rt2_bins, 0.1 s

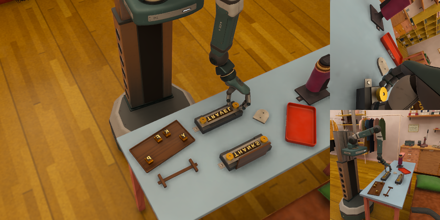R 480 200 767, 23 -21 -95, 67 75 0, 33, tips 15 18 124, 23 68 125, 7 65 124. Camera 1162 -397 1894, -55 22 -80, 38 92 -1

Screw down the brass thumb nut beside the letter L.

0 128 128 128 128 128 128 214 128 129 127 128 128 128 128 128 128
